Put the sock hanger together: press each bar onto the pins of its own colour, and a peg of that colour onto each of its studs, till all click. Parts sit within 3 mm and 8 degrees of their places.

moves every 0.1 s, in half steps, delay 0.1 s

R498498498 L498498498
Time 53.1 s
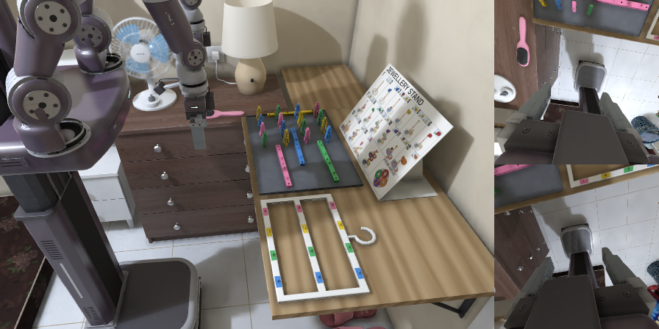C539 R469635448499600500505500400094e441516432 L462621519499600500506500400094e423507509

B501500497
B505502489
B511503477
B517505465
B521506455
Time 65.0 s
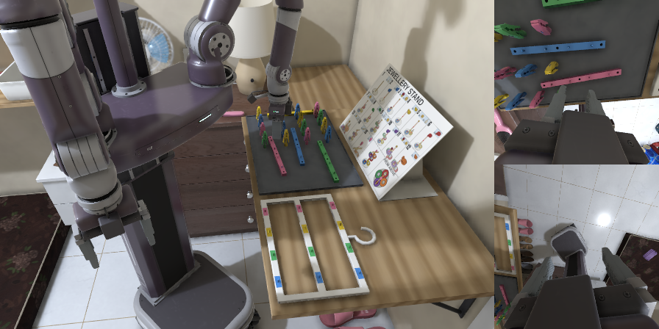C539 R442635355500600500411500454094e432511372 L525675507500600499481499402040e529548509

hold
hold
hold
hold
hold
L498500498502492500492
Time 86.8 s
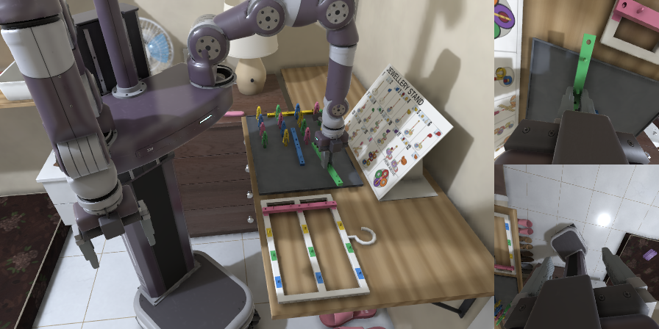C539 R442635355500600500411500454094e432511373 L565688476500600500403500474015e555562477

L480494427500462500500
L484496430498460500500
L485496432498460500500
L485494434498462500500
L484496436498462500500
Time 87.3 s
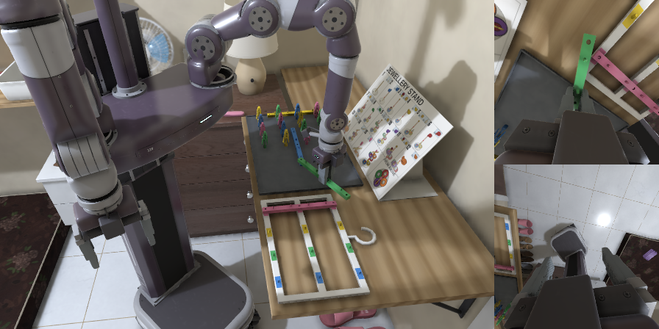C539 R442635355500600500411500454094e432511373 L559687455500600501420500440015e551561456

L485496436498462500500
L484496438498462500500
L486496438498462500500
L486498438500462500500
L484498440500464500500
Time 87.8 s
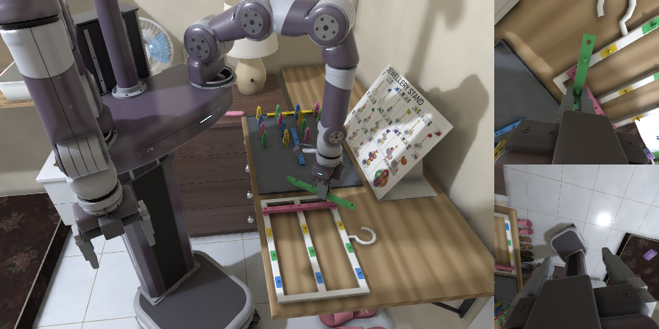C539 R442635355500600500411500454094e432511373 L555687439500600500446500416015e547560442

L486496448498470500500
L490496459498476502500
L492498467498480502500
L491498465500480500500
L489496451502474500500
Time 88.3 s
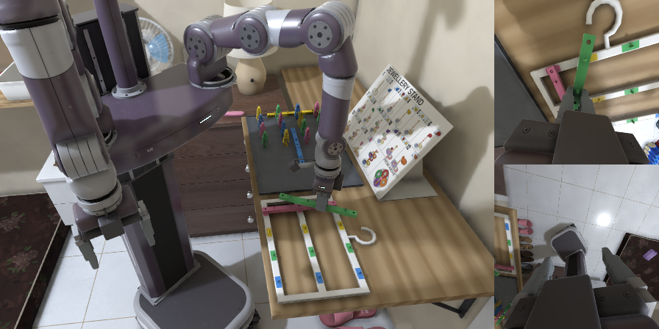C539 R442635355500600500411500454094e432511373 L552686428500600499466499406015e543560433

L482498436502466502500
Re497502507 L481498424502462502500e462508452
L484502418502462502500e456514452
Re492506520 L480502416504462501500e471510475
L480500418502466500500
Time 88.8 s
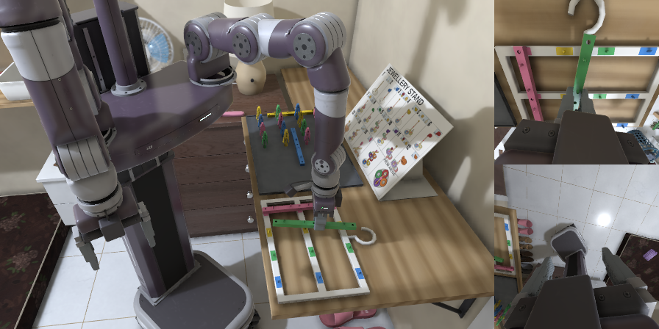C539 R442636354500600500411500454094e432511373 L548687411500600500494500400015e537562423

L480510430500478500500
L487516454500490500500
L494510479498496500500
L497502496
hold
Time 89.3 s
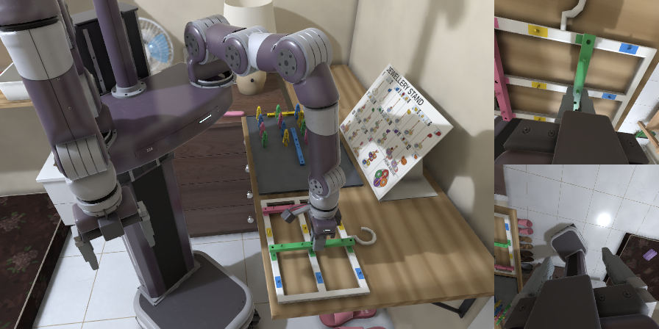C539 R441635354500600500411500454094e432510372 L545689398500600500508500400015e529567416

hold
hold
hold
hold
hold
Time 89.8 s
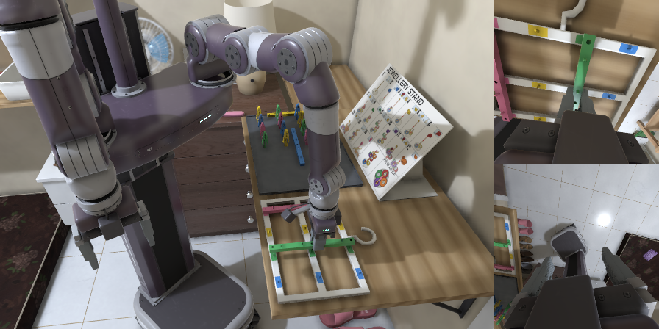C539 R441635354500600500411500454094e432511372 L545689398500600500508500400015e529567416

hold
hold
hold
L501498504
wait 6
L500510502
L502520502500498502500
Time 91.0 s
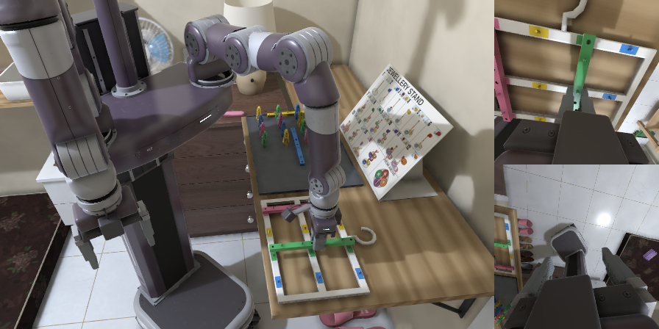C539 R441635354500600500411500454094e432510372 L545689398500600500508500400015e529567416

L500522502
L500518502498500500500
L498516502
L500514502
hold
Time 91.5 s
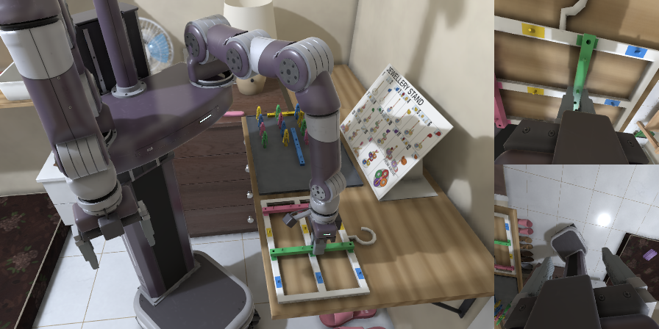C539 R441635354500600500411500454094e432510372 L545695398499600500509500400015e530573416

L498502502
hold
hold
L498510502
L498516502
L498522502
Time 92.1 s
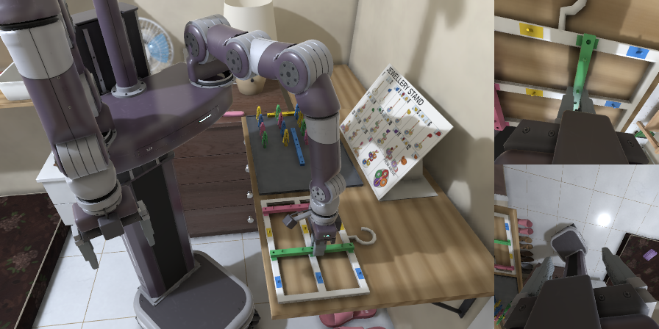C539 R441635355500600500411500454094e432510372 L546695398499600500509500400015e530573416

L498526502
L498526502
hold
hold
L498524502
L498516502
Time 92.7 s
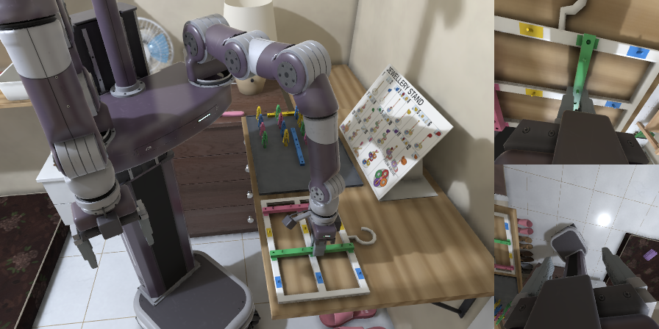C539 R441635355501600500411500454094e432511372 L546696398499600500509500400015e530574416

L498508502
L498500502
L498494502
L498492502500500500500
hold
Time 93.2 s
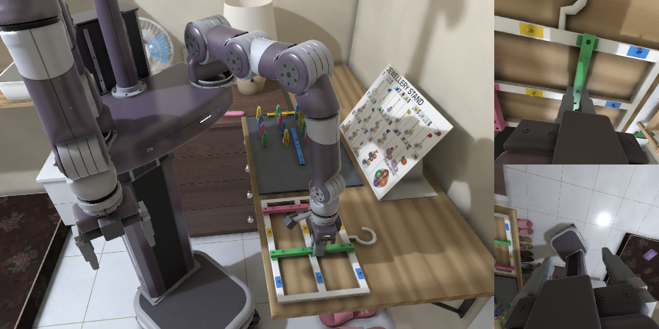C539 R442635354500600500411500454094e432511372 L546695398499600500509500400015e530572416

hold
hold
hold
L500502500
L500504500
L498502502
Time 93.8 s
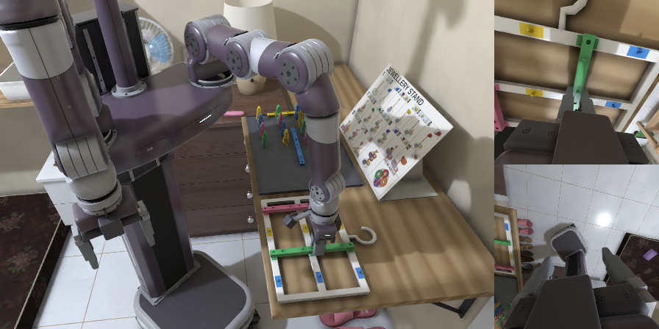C539 R442635354500600500411500454094e432510372 L546696398499600500509500400015e530573416

hold
hold
L498500502
hold
L498502502
hold
hold
L498502502500500500517
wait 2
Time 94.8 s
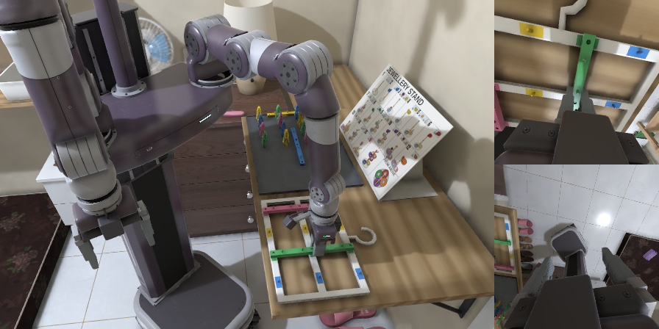C539 R441635354500600500411500454094e432511372 L545696398499600500509500400020e530573416

hold
hold
hold
L499486504
L499466506
L500446522500496500500
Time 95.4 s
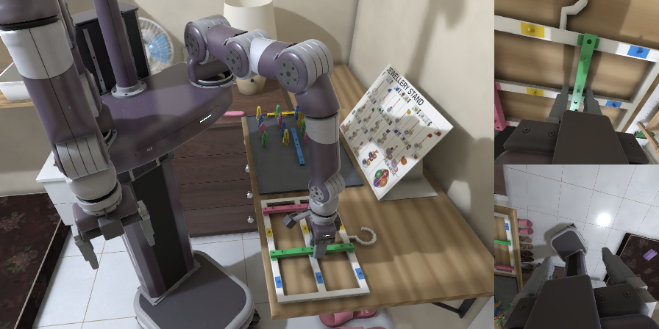C539 R442635354500600500411500454094e432510372 L545693399499600500509500400032e530570416

L500436553500488500500
L500444582500478500500
L499464600500470500500
L500482596502470502500
L501490577502472502500
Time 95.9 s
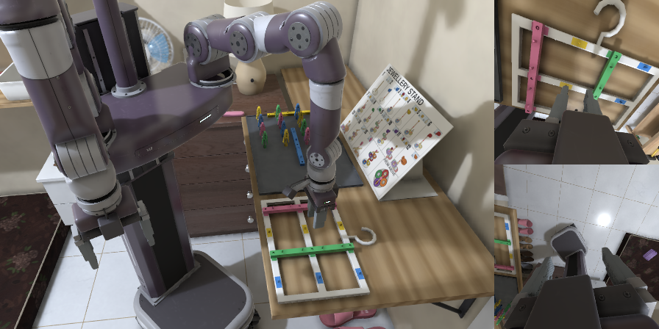C539 R441635355500600500411500454094e432511372 L545682415500600499526499403032e534557423

Re502500498 L500494563500476500500e516492542
Re500502500 L498494562500478500500e506496550
Re500502500 L496494572500472500500e496496566
Re502500498 L496494582498466500500e485498582
Re502500498 L497496588498462500500e475500592
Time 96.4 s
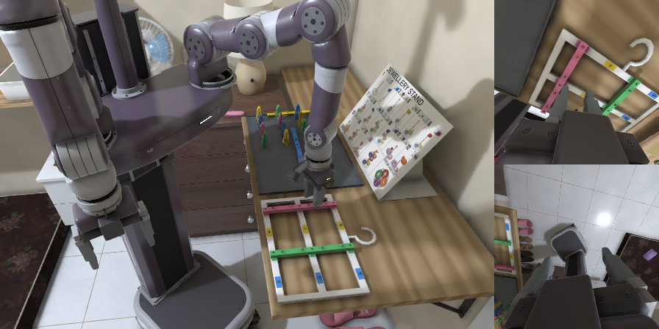C539 R441635354500600500411500454094e432511372 L545680435500600500551500414032e542553437

Re502500500 L500494586500462500500e459500595
Re502500500 L500494582502462500500e443500597
Re502500500 L499494580502462500500e429500597
Re502500500 L499494580502462500500e418500602
Re502500500 L501494579502464500500e407500598
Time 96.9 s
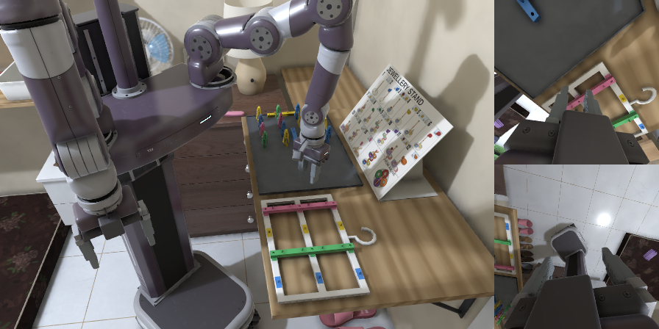C539 R442635355500600500411500454094e432510372 L545678456500600499577500436032e549551455

Re502500500 L500494582502462500500e399500597
Re502500500 L500496582502462500500e390500593
Re502500500 L500496584502462500500e385502590
Re500500500 L500496586502462500500e382500584
Re500500500 L499496588502462500500e379500579
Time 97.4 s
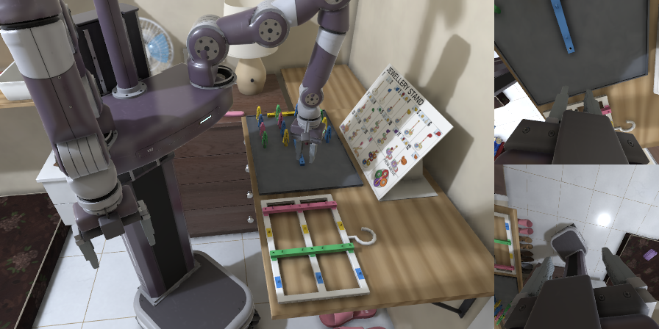C539 R442635355500600500411500454094e432510372 L546676477500600499594500465032e552550477

Re500500500 L498494594502462500500e382500576
Re500500500 L499494598502464500500e386498573
Re500500500 L500494604502464500500e395500569
Re500500500 L500498606502466500500e407504567
Re500500500 L499502600502472500500e422508560
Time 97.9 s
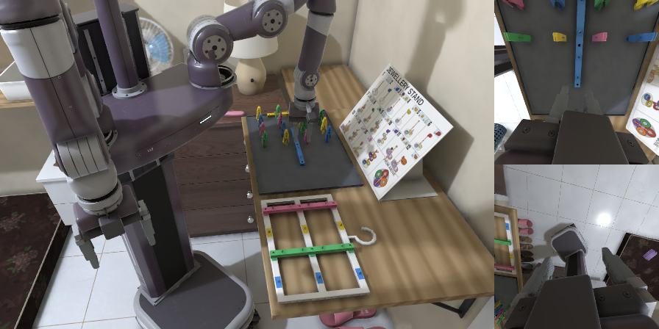C539 R442635355500600500411500454094e432511372 L545675500500600499600500494032e548548498

Re500500500 L500510575502482500500e436516539
Re500500500 L501516549e450522518
Re500500500 L500512522e459518498
Re500500500 Le462510485
Re500500500 Le463506479
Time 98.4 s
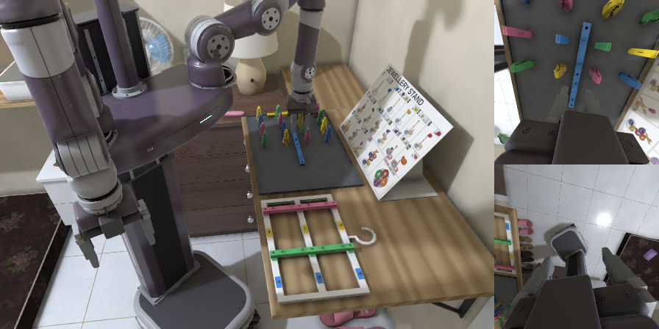C539 R442635355500600500411500454094e432511372 L546677514500600500600500505032e543550512

Le463506479
Re500500500 Le463506479
Re500500500 Le464506481
Re500500500 Le464506481
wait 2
L498516500
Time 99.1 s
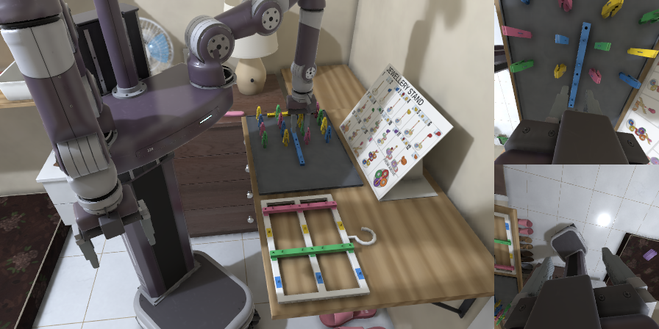C539 R442635355500600500411500454094e432511372 L546677514500600500600500505032e543550512

L498534498
L496552499
L498560498
L498562498
L498556498
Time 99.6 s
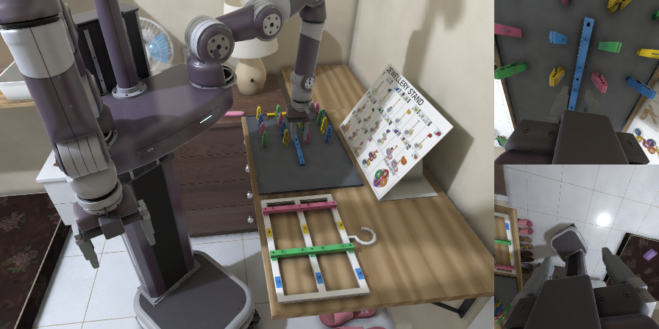C539 R442635355500600500411500454094e432511372 L546687514500600500600500505032e546560514

L498542498
L496526499
L496512499
hold
hold
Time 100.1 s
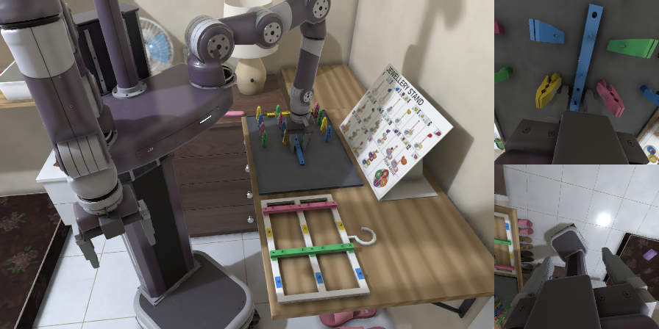C539 R442635355500600500411500454094e432511372 L545698514500600500600500505032e548571515

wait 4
L500496498
hold
hold
hold
L498498500500500500468
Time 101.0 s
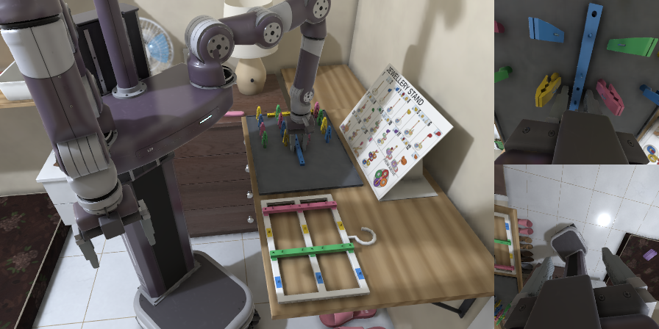C539 R442635355500600500411500454094e432511372 L545697514500600500600500505032e548570514

hold
hold
L498498498
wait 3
L498488500
L498474498
L497450496
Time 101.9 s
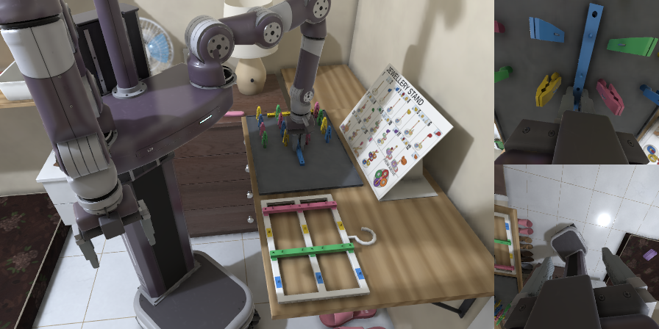C539 R442635355500600500411500454094e432511372 L545697514500600500600500505015e548570514

L498426488500502500500
L498410470500504500500
L496408450500508500500
L494424426498518500500
L494446405498526502500
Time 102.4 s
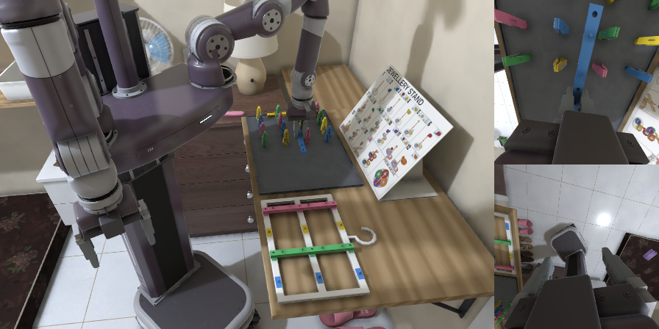C539 R442635355500600500411500454094e432511372 L545678508500600501600500502015e546552508

L494472393498532502500
L493490389498534500500
L493502389498538500500
L492508394498538500500
L490512398498538500500
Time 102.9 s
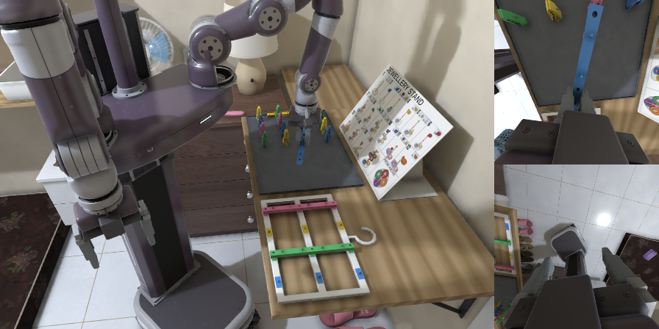C539 R442635355500600500411500454094e432511372 L544671482500600501597501474015e550545481

L491514400498540498500
L493514403498540498500
L494512405498538500500
L492510408498538500500
L492512408498538500500
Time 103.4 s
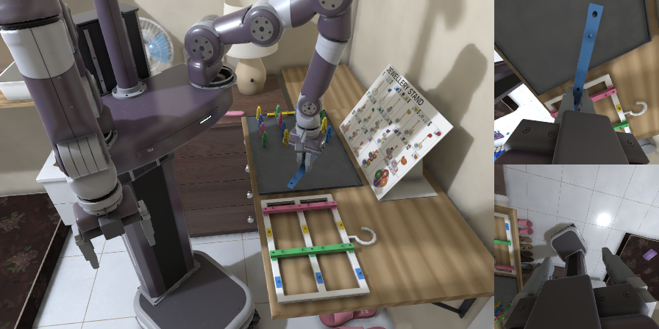C539 R442635355500600500411500454094e432510372 L543675454500600501580501441015e547549449

L492512408498540500500
L492512408498540500500
L494512407498538500500
L496512405500538500500
L493512403498538500500
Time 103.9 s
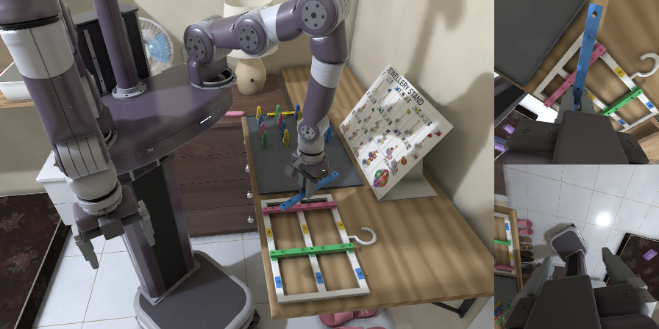C539 R442635355500600500411500454094e432510372 L542678433500600501558501419015e540552433

L493514400498538498500
L494514393500538498500
L495514389500538498500
L493516389500536500500
L491516392498532500500
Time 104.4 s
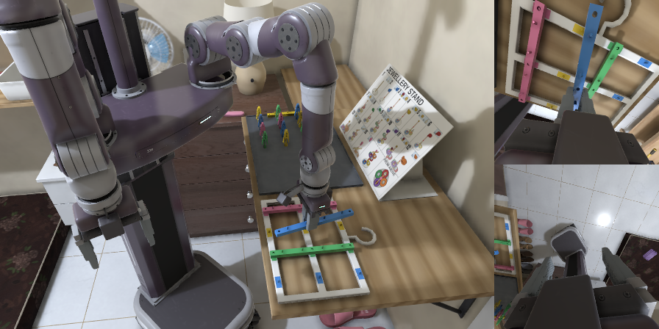C539 R441635354500600500411500454094e432510372 L541682403500600501525501403015e526559416

L493520391498524500500
L493522400498516500500
L494524426498510500500
L496522450
L498512478
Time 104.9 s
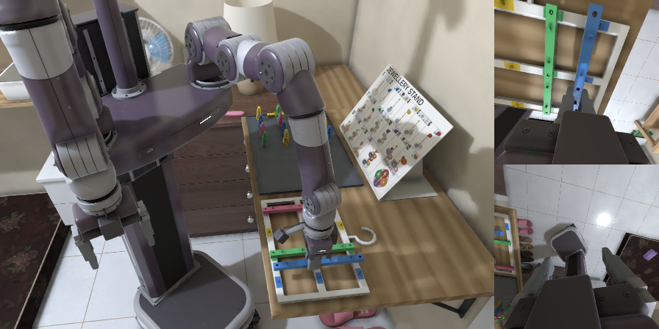C539 R441635354500600500411500454094e432510372 L539688380500600501508501400015e519572408

L499504494
hold
L500498502
hold
hold
hold
